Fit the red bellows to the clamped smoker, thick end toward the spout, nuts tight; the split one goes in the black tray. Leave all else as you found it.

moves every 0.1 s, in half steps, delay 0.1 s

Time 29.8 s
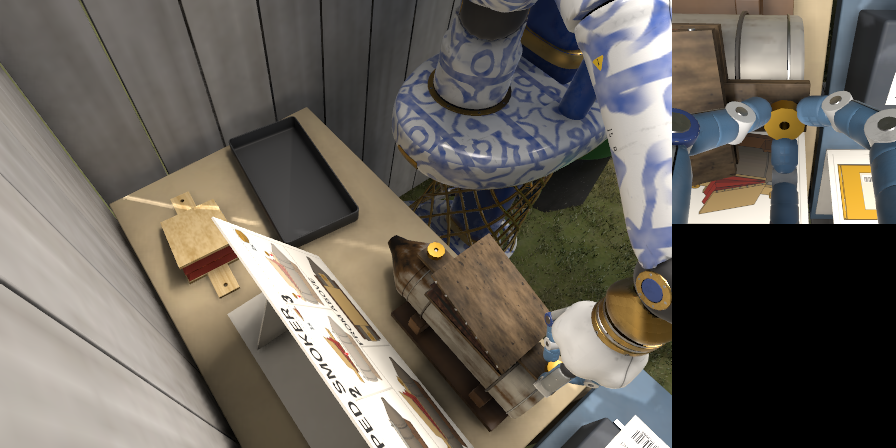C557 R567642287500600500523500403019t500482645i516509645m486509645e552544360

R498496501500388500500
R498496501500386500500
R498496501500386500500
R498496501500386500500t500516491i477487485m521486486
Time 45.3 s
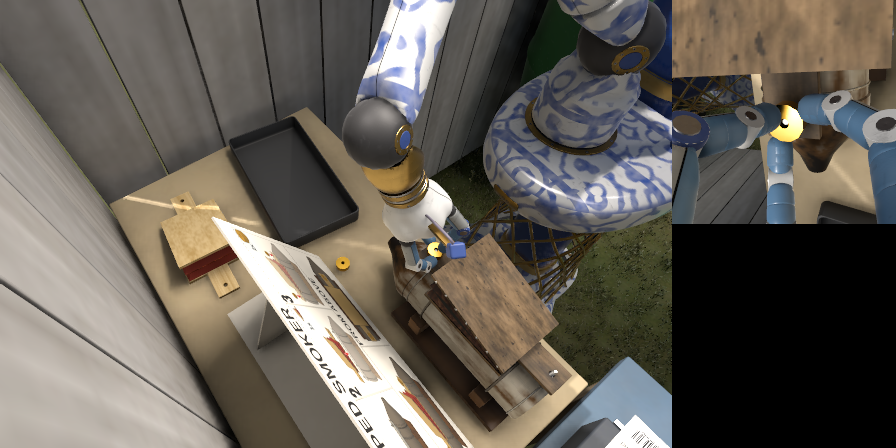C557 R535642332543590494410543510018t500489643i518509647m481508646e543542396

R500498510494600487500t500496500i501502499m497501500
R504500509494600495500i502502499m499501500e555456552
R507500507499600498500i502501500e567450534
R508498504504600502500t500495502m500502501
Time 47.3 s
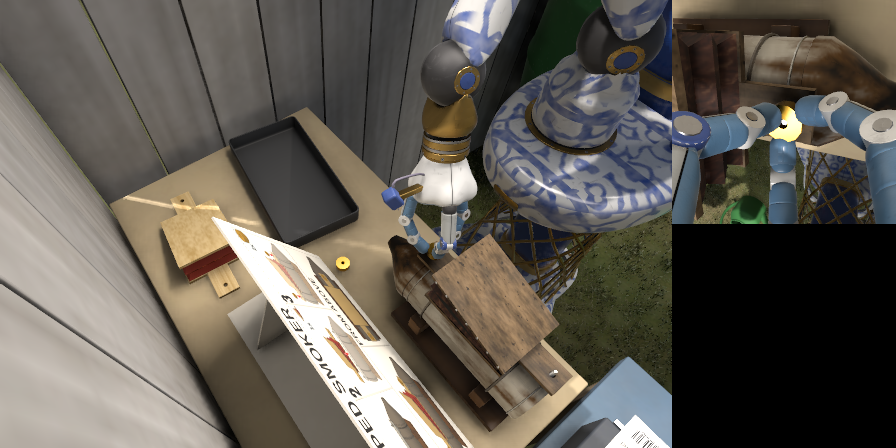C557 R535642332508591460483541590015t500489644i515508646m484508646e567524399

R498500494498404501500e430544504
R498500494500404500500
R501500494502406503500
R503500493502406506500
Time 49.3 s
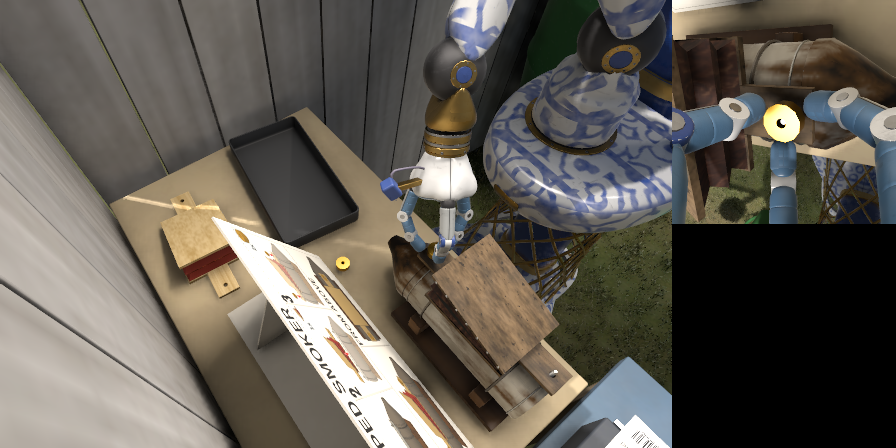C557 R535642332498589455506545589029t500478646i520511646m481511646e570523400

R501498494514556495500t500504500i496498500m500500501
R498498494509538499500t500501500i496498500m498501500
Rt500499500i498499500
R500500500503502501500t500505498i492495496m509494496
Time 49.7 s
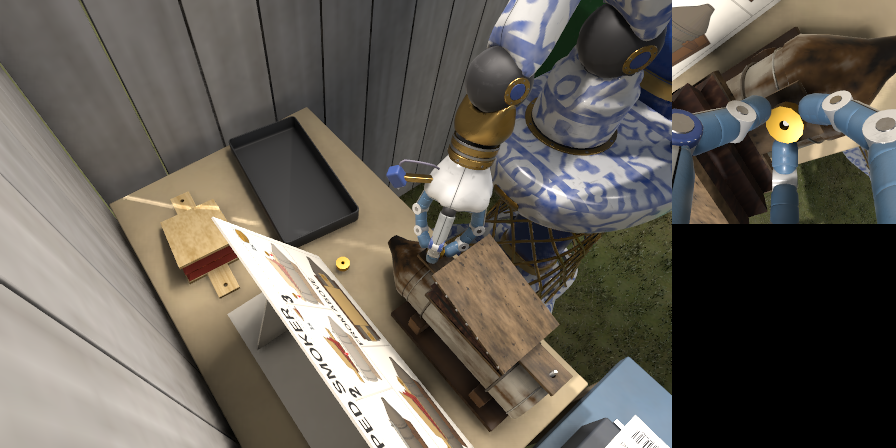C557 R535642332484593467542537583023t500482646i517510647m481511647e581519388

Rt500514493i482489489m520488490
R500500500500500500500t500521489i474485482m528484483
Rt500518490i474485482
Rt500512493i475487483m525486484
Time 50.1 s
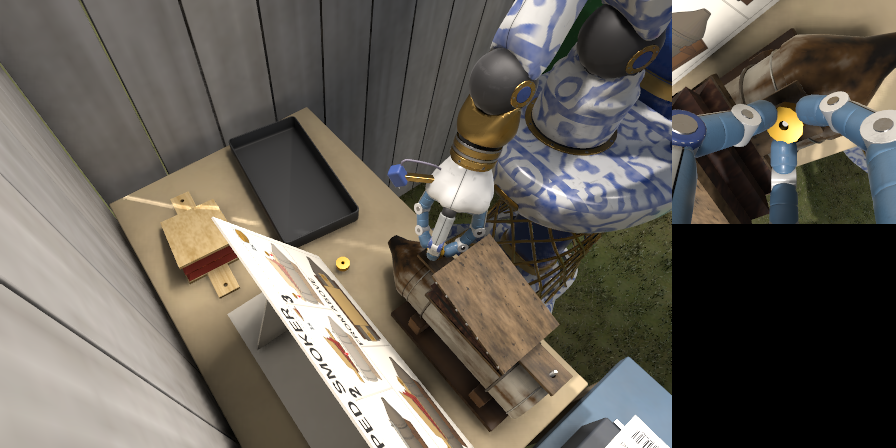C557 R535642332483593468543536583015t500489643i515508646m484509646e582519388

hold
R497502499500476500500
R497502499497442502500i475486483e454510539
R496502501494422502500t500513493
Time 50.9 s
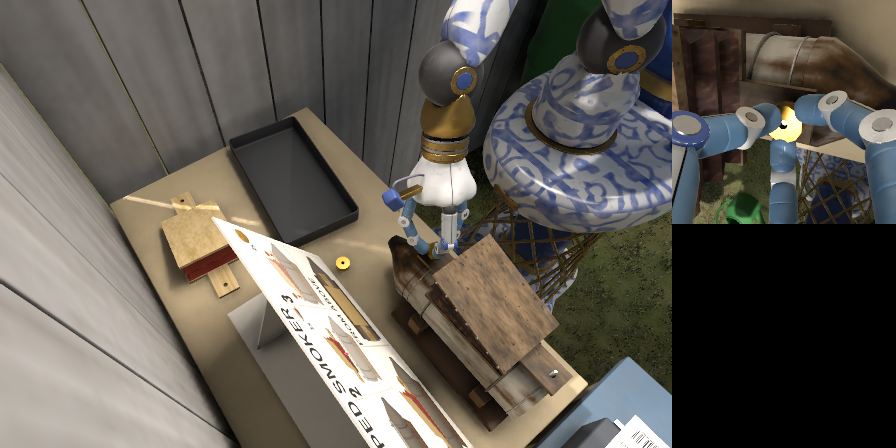C557 R535642332509591460480541589015t500489643i515507646m484509646e566524398

R498500494500404500500
R501502494501404502500
R501502494502404503500
R503502493502404506500
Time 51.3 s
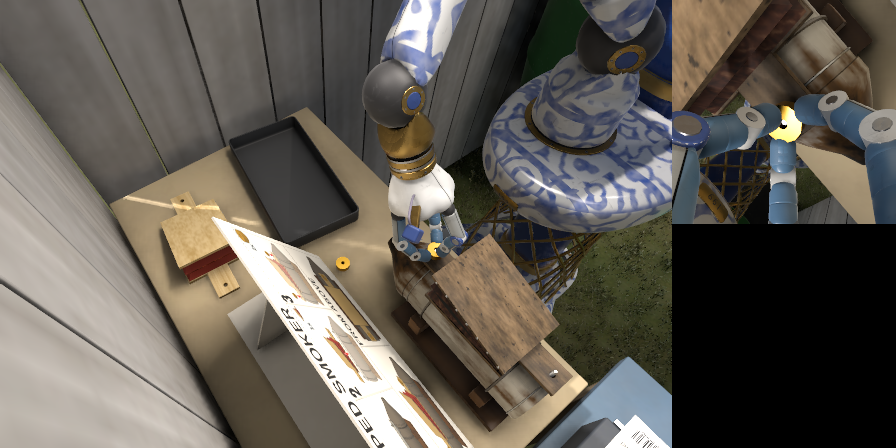C557 R535642332534591476426541553015t500489643i515507646m484509646e552534398

R504502495500404507500e468532466
R505502497500420507500t500508495i484492491m516491491
R504502499501456504500t500501500i497498499m503498499
R503504501501500497500t500499500i501500500m499500500
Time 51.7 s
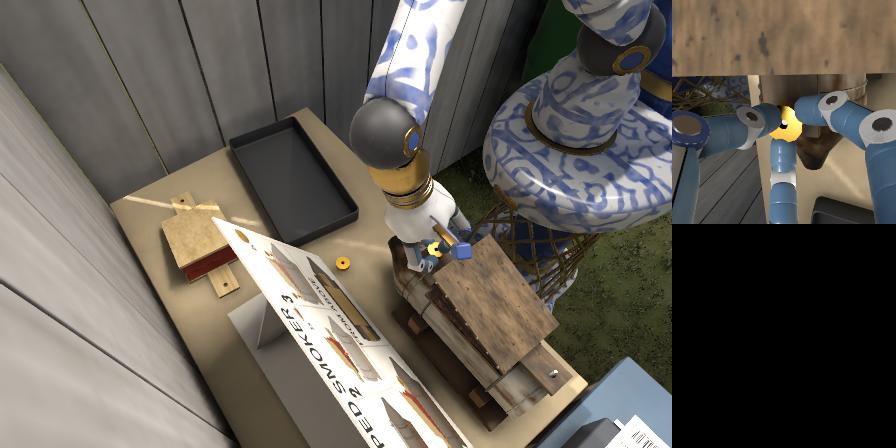C557 R535642332537593502407537495015t500489643i515508646m484509646e545540391

R498502504500550486500t500498501i501500500m499500500
R496502508497582478500t500497500i501500499m499500499e497500548
R497502509494592480500t500496500i501501499m499500499e508490562
R500500510493594486500t500495500i502502499m498501499
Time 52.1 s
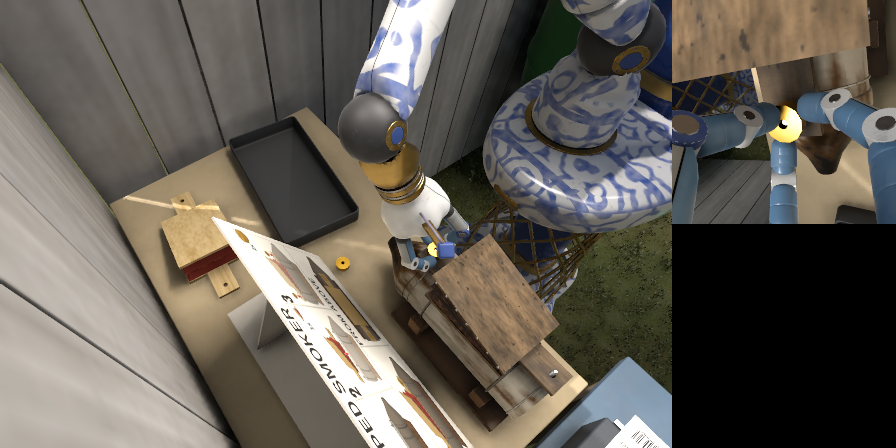C557 R534642332544589490413545521019t500488643i518508646m482510646e544540395

R502498511493596490500t500496501i502502500m498501500
R504500509495596496500t500496502m499500501
R506500505500596500500t500495502i501501501m500500501
R508500502507596503500t500495502i501501501m500501501
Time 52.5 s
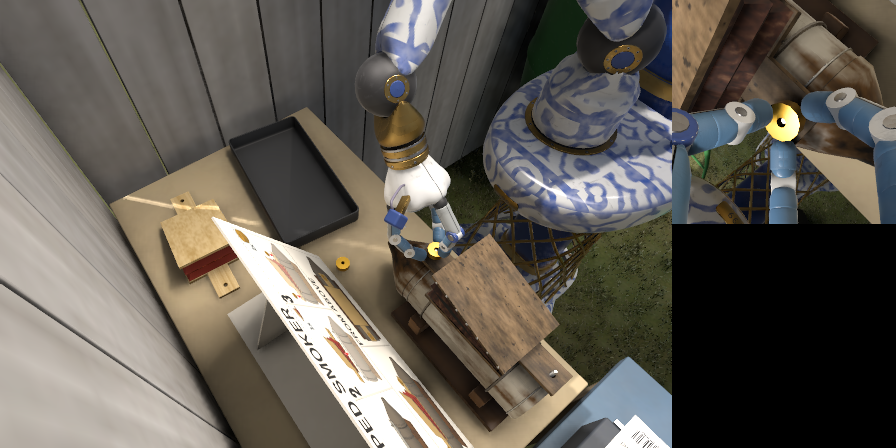C557 R534642333531585457451552570025t500483644i520510646m480511646e554533405

R510500500514594503500
R507500500517588500500t500502501i496500500m503499500
R505500497516574499500i495499501m503498501
R503500493515560497500t500504501i495498500
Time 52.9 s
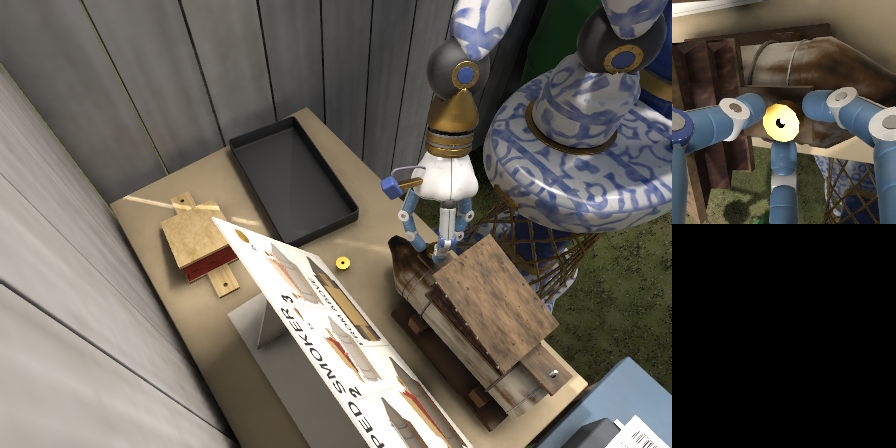C557 R535642333497590456509544589027t500479646i520511647m482510646e571522398

R500498493513552498500t500499500i496497500m498501501
R500498493509534499500t500503499i496498498m502497499
R499500496t500510495i486492492m513490493
Rt500518491i476486485m523486486
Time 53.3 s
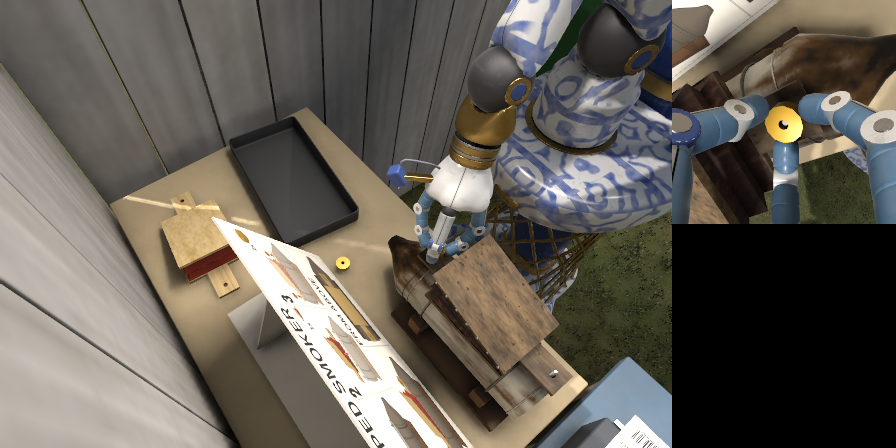C557 R535642332484593467543536583024t500481646i517510648m482511647e582519388

R499500498501494502500t500519489i473484481m527484482
R497500499498468501500t500517491
R496502501497436502500t500513493i474485482e447512543
R494502499494416502500m525486483
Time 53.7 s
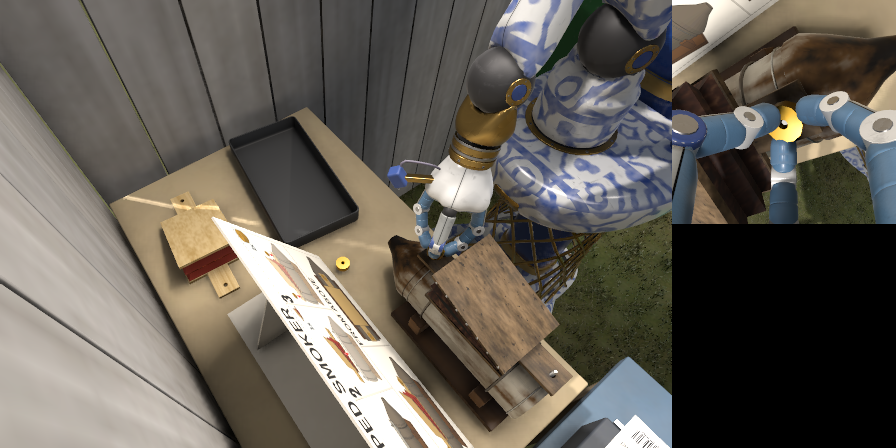C557 R535642332486593466535536586015t500489643i515508646m484509646e580519389

R493502497493406500500m524486484
R495500496493402500500
R497500495494402499500
R495500493497404499500
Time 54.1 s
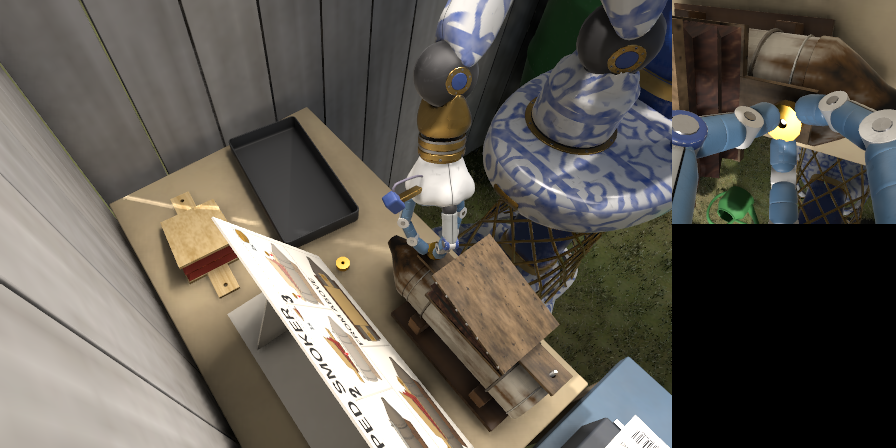C557 R535642332511591461475541588015t500488643i515508646m484509646e565525398

R497500492500404500500
R500500493501402502500
R502500492501402504500e450542476
R503502493502404506500
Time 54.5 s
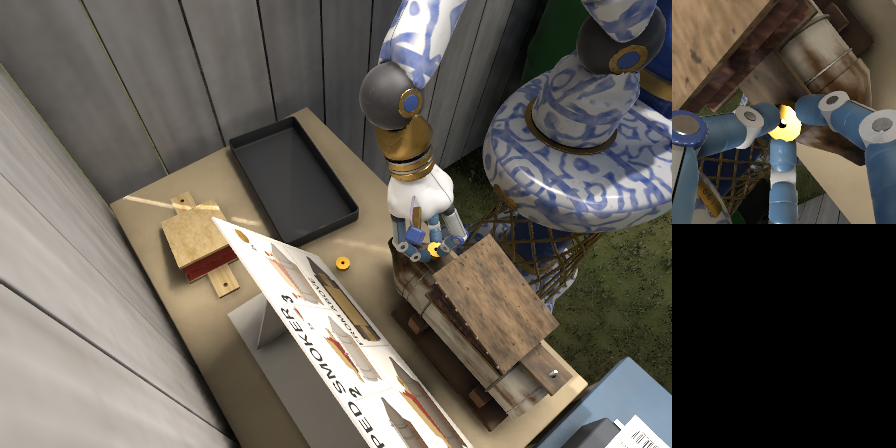C557 R535642332535591478423541549015t500488643i515508646m485508646e552533396

R505502494501404509500i475487483m523487485
R505502497502428506500t500506497i487494494m511493494
R504502499501468502500t500499500i500499500m500499500
R501502502498516494500i501500500m499500500
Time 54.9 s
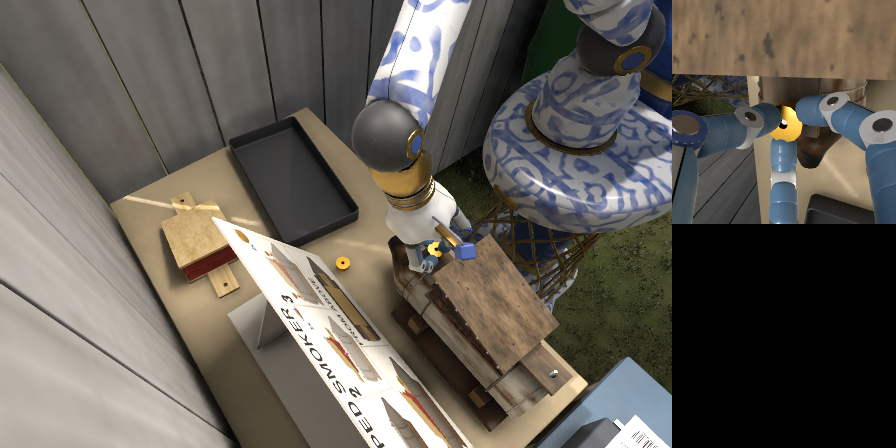C557 R535642332537593503407537493015t500489643i515509646m484509646e546539390

R496502505498560482500t500497501i501500500m499500500
R496502508497586478500i501501499m499500499e498498550
R497502509494594480500t500496500i502502499m498501499e513486561
R500500510492594488500t500496500e532472558
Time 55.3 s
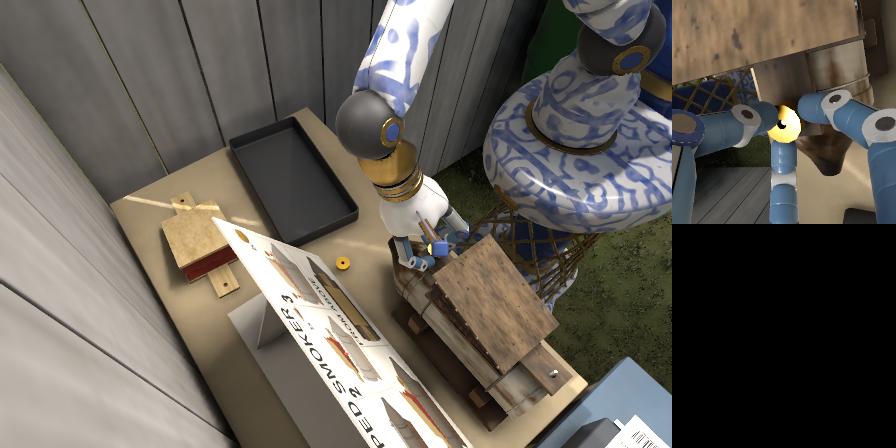C557 R534642332544589487415546525020t500487643i517509647m482510646e545540395

R504498509493594493500i502501500
R506498508498594497500t500498501
R506500505503594501500t500497502m500500501
R508500502509594503500t500496503i501501501m500500501
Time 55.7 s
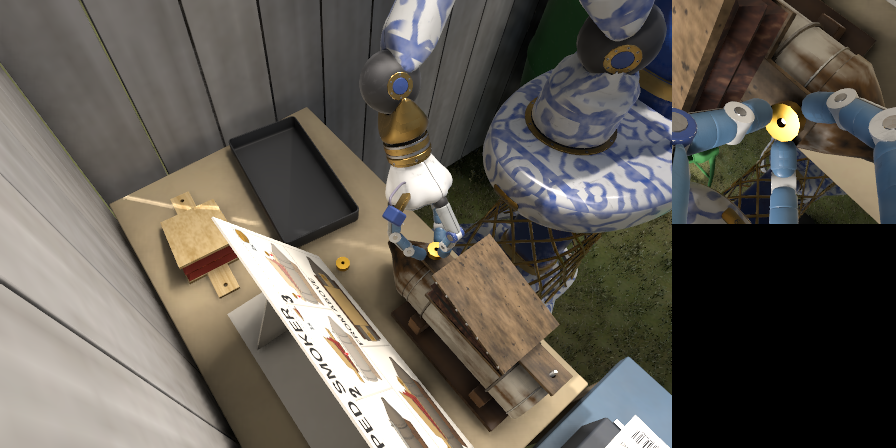C557 R534642333528585456455552572025t500483644i519511646m480511646e555532405

R509500499515594504500t500496503i500501501m499501501
R508500497516584502500t500502501i496499500m504498500
R504500495515570497500t500504501i495498500
R503500493515560497500t500506500i495497500
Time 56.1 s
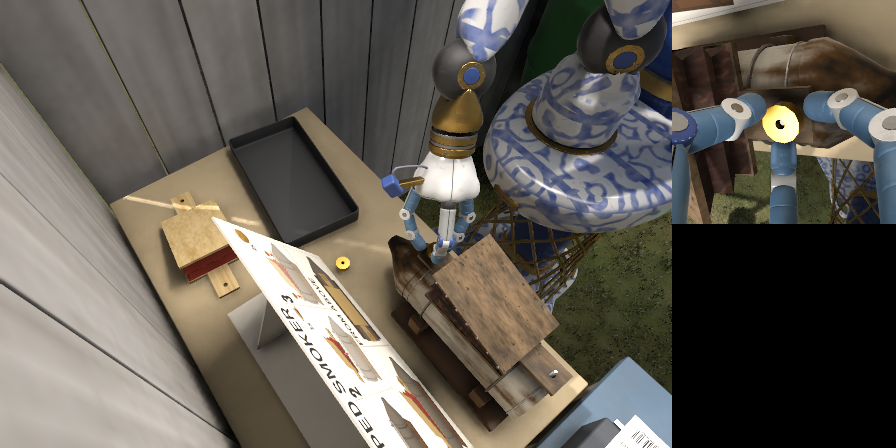C557 R535642333495590456513544589027t500479647i519511647m482511646e573522397

R500498493513546498500t500500499i496497500m498500501
R498500494506524498500t500504498i497498498m501498499
Rt500511495i486492492m513491493
R500500500t500519491i477487485m523486486
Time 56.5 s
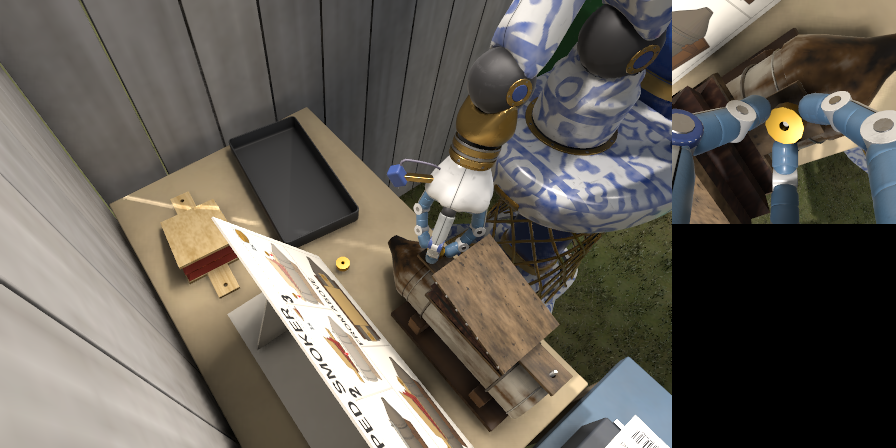C557 R535642332484593467544536582023t500482646i517510648m481511647e582519387

Ri479488487
R500500500501486502500t500514493i481489489m520489489
R498502501498454501500t500510495i479488487m521488488e466508528
R498502501496426501500t500509496i480489488m520489489
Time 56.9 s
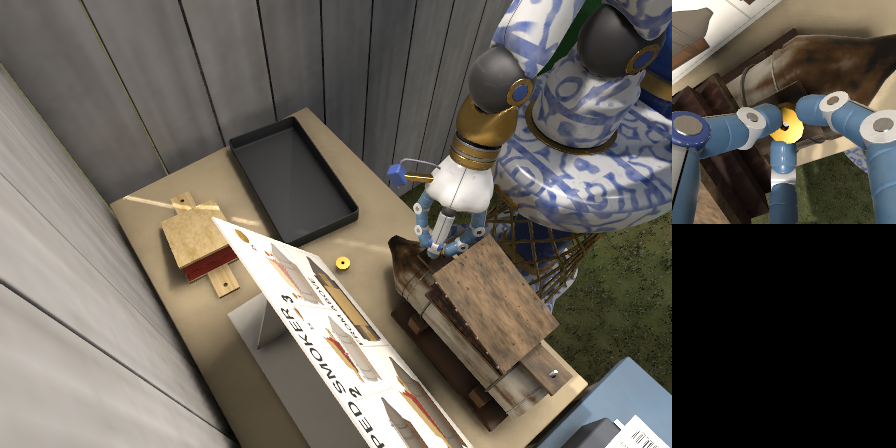C557 R535642332484593467540537584016t500490643i516508646m483510646e582519388

R496502501494412502500t500511494i477488485m522487486
R497502499493406500500t500514492i475487483m525487484e426528541
R496500498494404499500i474487482m526486483
R498500497496404498500t500514492m525486484
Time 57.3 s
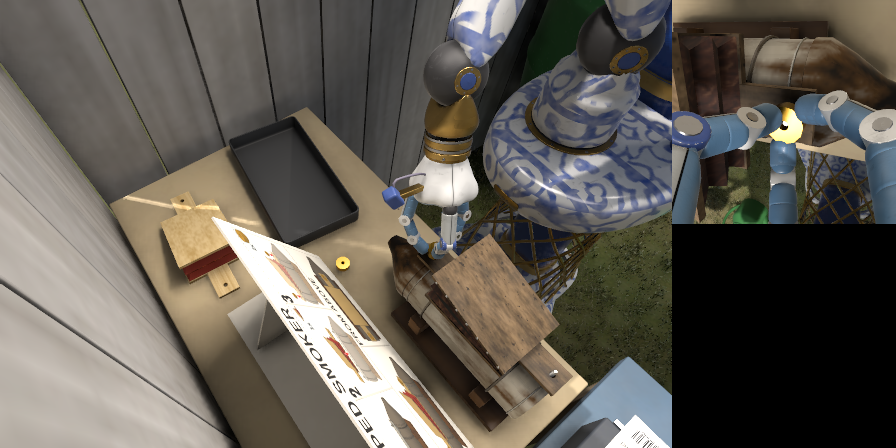C557 R535642332507591460484540590015t500490643i516507646m483509646e568523396

R498500497498404501500
R499500496501404502500e440542490
R499500496502404503500
R502500496502404506500
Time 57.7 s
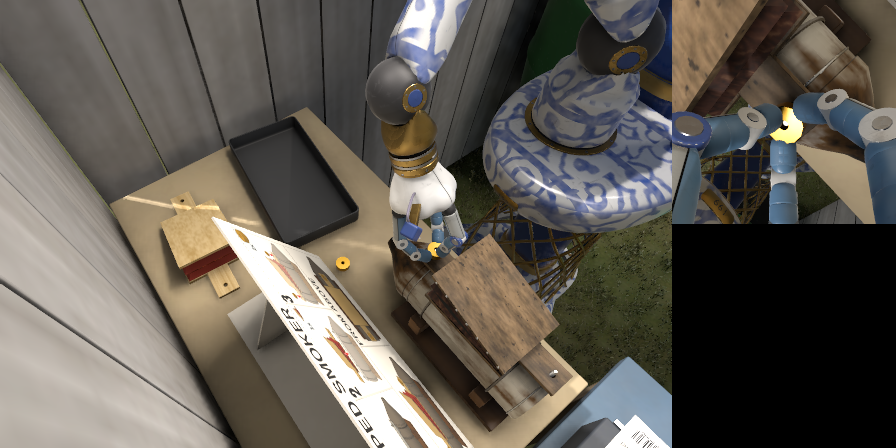C557 R535642332533591474429542556015t500490643i516506646m484509646e554532397

R502502496501406509500i473490483
R502502496501412509500t500511494i479492488m519489489
R503502498502446506500t500504498i492497497m507496497
R503502501501488502500t500499500i501500500m499500500
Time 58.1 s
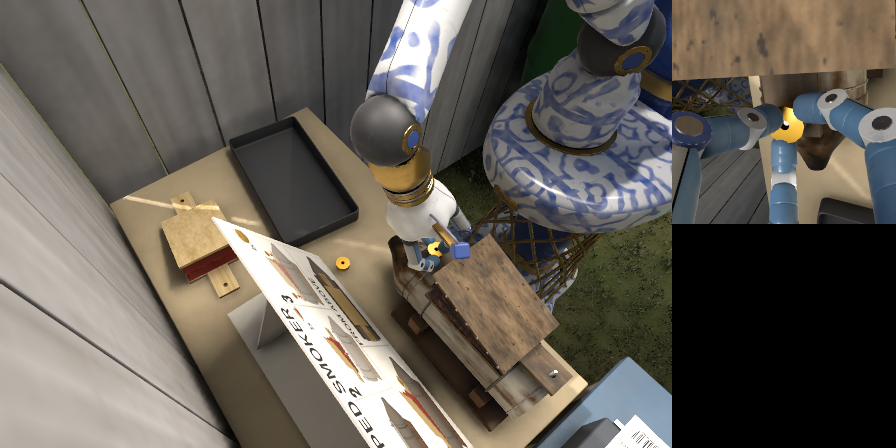C557 R535642332537593501407537496015t500490643i516506646m484509646e547538389

R498502504498538489500t500498500i501500500m499500500e491506523
R495502506498576479500t500497500i501500499m499500499
R494502509495592479500t500497500i501501499m499500499
R497500509493596483500t500496501i502502500m497502500
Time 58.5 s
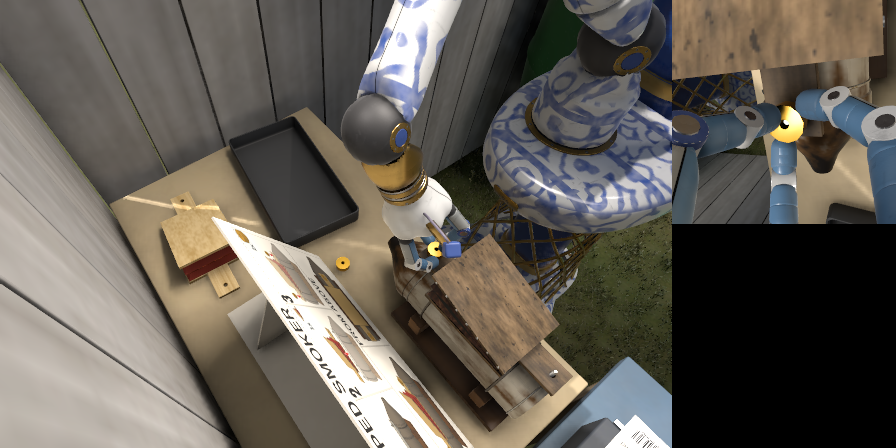C557 R535642332543590492411544515019t500488643i519507646m482510646e546539393

R502498511492598488500t500496501i503502500e538466556
R504500509494598495500i502501500m499501500e553458549
R506500505500596500500t500495501i500502500e567452527
R508500504504596502500t500494502i500503501
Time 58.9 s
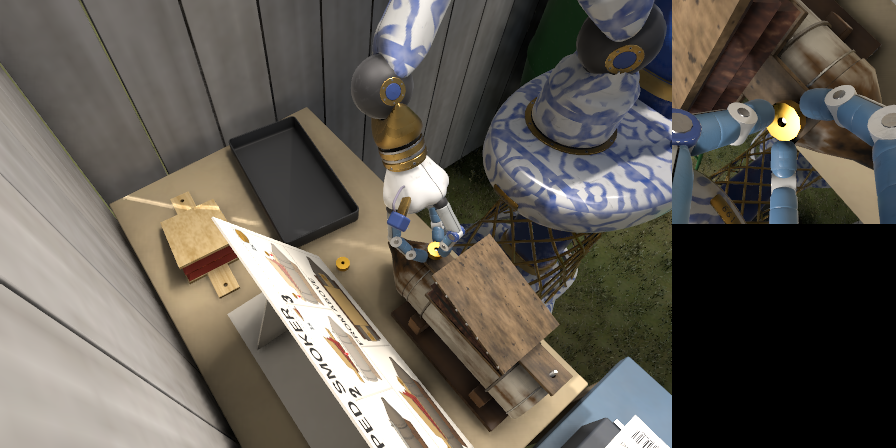C557 R535642332533585459447552566025t500484644i521508646m479512646e553533403

R508500502511596502500m500500501
R507500500516594502500t500499502i498501501m501499501
R505500497517580500500t500503501i495499500m503498501
R502500496515566497500i495498500m504498501
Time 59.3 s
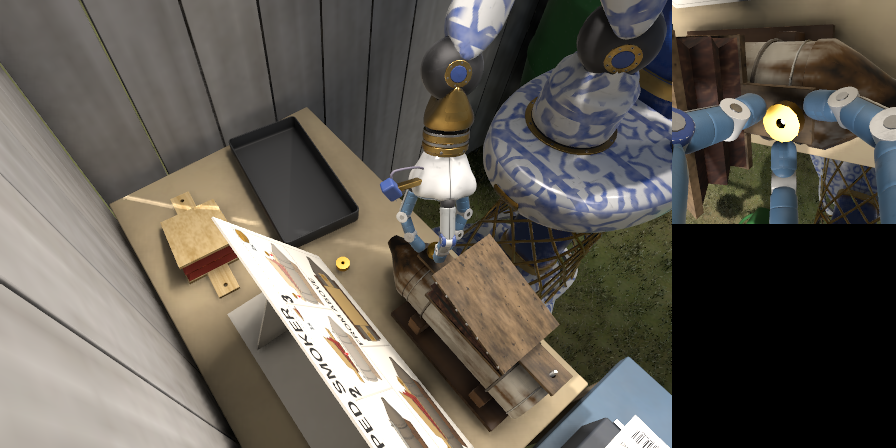C557 R535642332499589454504546589029t500479646i521511647m480511646e571522399

R501498494514558495500t500505500i495497500m504498500
R499498496511540498500t500501500i495497500m499500500
R499498496506518501500t500503498i496498498m503497498
Rt500510495i485492491m514491492
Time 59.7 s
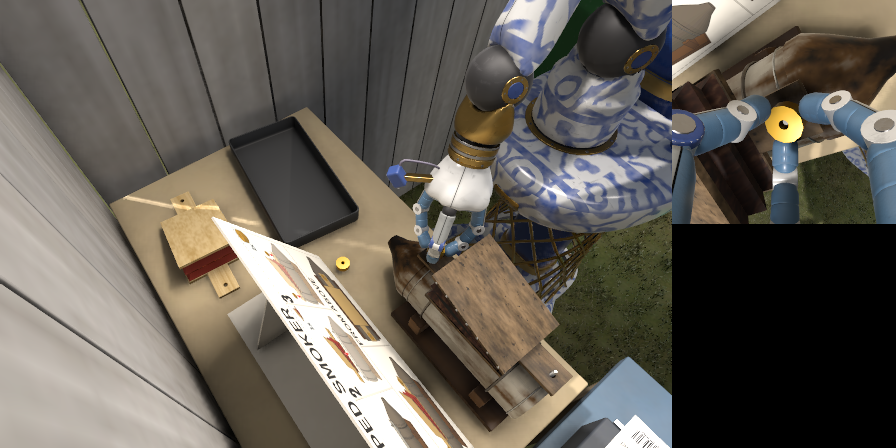C557 R535642332484593467542536583023t500482647i517510648m482511647e582519388

R499500498500498500500t500518491i477487485m524486486
R498500501498474501500t500516492i477487485
R498500501497440502500t500513494i479488487m522487487e457510536
R496502501494420502500t500511494i476487484m524487485
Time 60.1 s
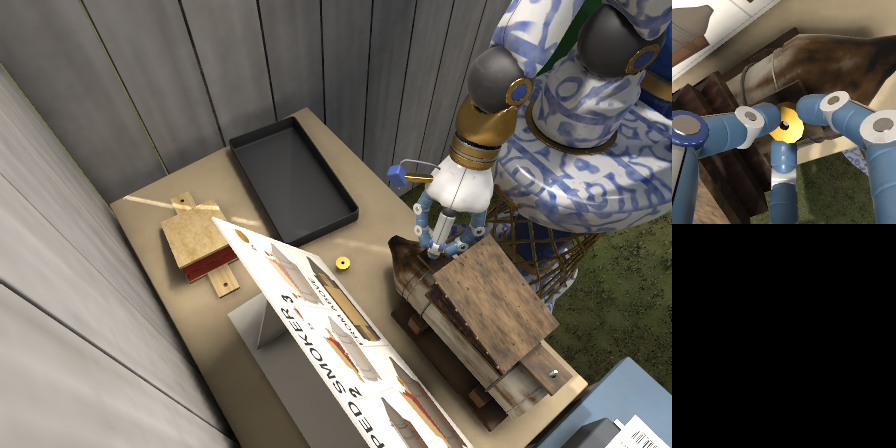C557 R535642332485593466537537585016t500490643i516509647m483509646e581519388

R496502501493410500500t500513493i473486482m526486483
R496502498493404500500t500513492i474486482
R495500496494402499500
R497500495497404499500
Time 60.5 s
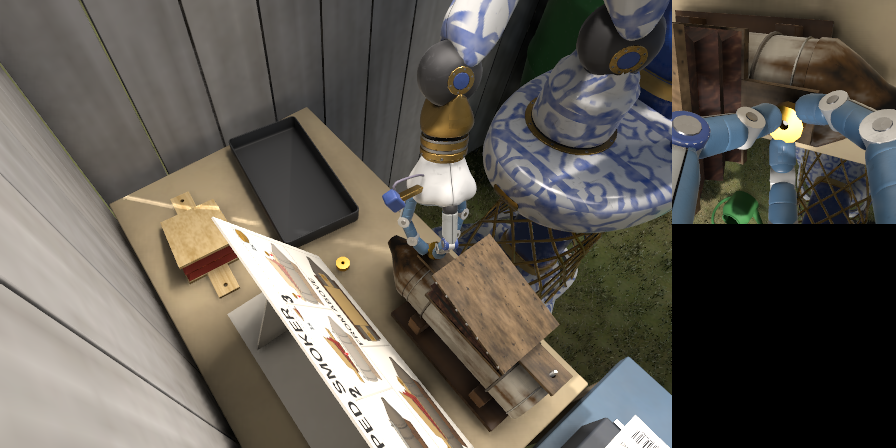C557 R535642332510591460478541588015t500490643i516508646m483508646e567524397

R497500495500404500500e435542496
R499500496501404502500
R501500494502404506500
R501500494503404508500t500514492i473489483
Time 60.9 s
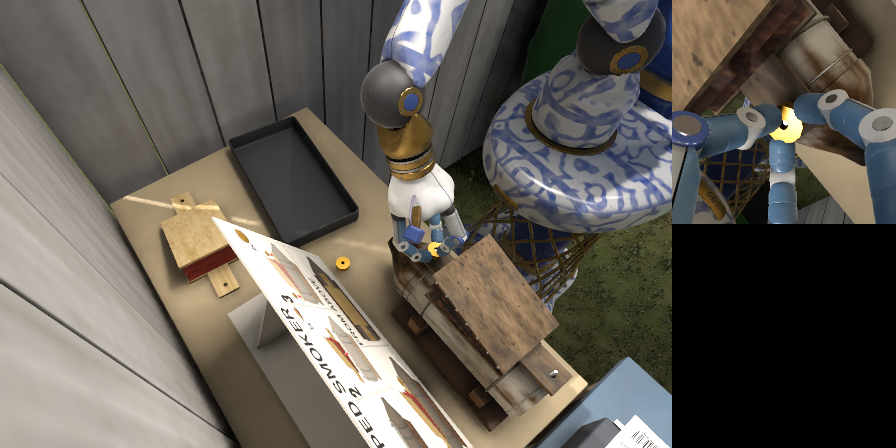C557 R535642332535591477425542551015t500489643i516506646m484508646e553533396

R504502495503404508500e468530466
R502502496500422507500t500508496i484494492m515492492
R502502499501460504500t500501500i498499500m502499500
R501502502499508496500t500499500i501500500m500501500
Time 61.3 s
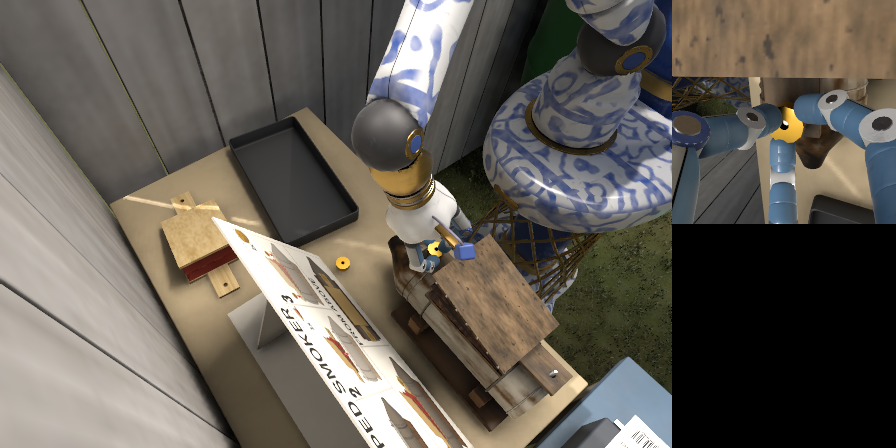C557 R535642332537593503407537493015t500489643i516507646m483508646e547539389

R496502505497554485500t500498500i501500499m499500499
R494502509495584479500t500497500i502500499m499500499
R497502509494594480500t500497500i501501499m498500499
R500500510493596486500t500496500i503502500m497501500e527476557
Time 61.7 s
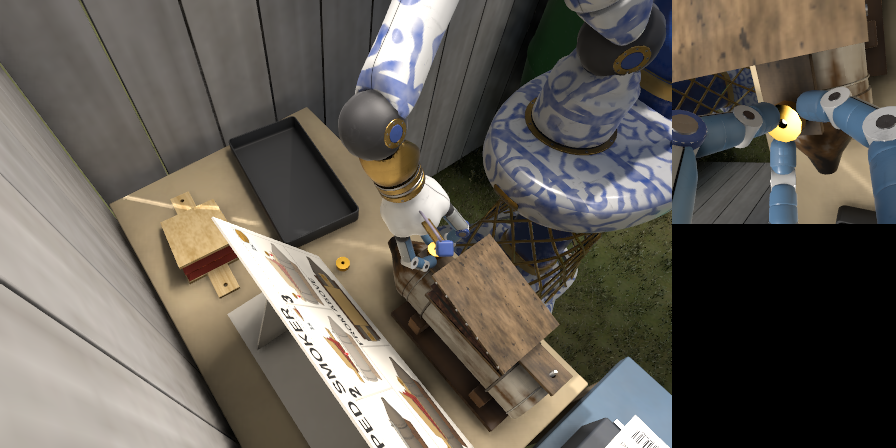C557 R534642332544589489413545521019t500488643i518507646m482510646e547538393

R501498509493596490500i502501500m498501500
R504498509497596495500t500496501i501502500m500501500
R506500505500596500500t500495502i500502500m500501500
R509500503507596503500t500494503i500502501
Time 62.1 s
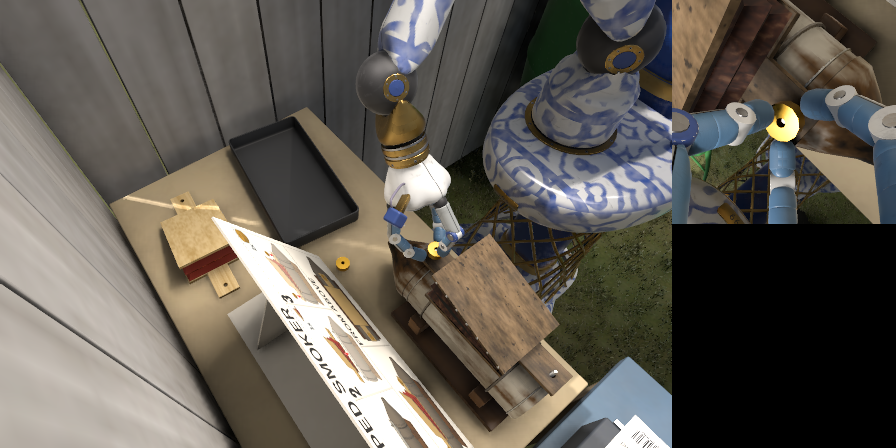C557 R534642333530585457452552570025t500484643i521509646m480511646e555531403

R508500502514596503500
R508500497517588500500t500501502i496499501m503498501
R505500497516572499500t500503501i495498500
R501498494515562497500t500504500i494498499m504498500
